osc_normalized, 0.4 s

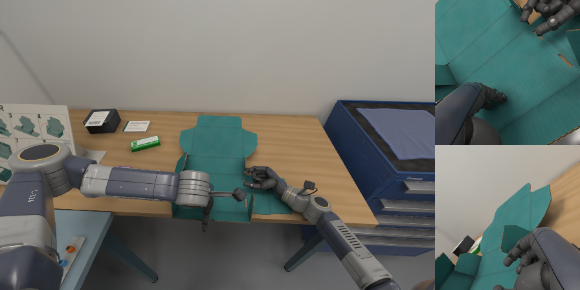R 491 -108 49, 3 99 -10, 100 -3 5, 17, tips 15 24 124, 15 69 125, 7 43 74, -10 40 67, -23 38 60. L 378 32 30, -23 2 -97, -97 6 23, 96, tips 15 12 123, 21 -104 125, 4 -119 122, -13 -107 121, -28 -104 102. Base. Camera 111 -1 587, 71 0 -70, -1 -100 0

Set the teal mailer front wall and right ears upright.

[0.002, 0.000, -0.001, 0.000, 0.000, 0.000, 0.63, 0.000, 0.000, 0.000, 0.000, 0.000, 0.000, 0.000, 0.000, 0.000, 0.000, 0.000, 0.000, 0.000, 0.000, 0.000, 0.002, -0.001, -0.001, 0.000, 0.000, 0.000, -0.93, 0.000, 0.000, 0.000, 0.000, 0.000, 0.000, -0.001, 0.065, 0.013, 0.000, 0.000, 0.000, 0.000, 0.000, 0.000, 0.000, 0.000, 0.000]
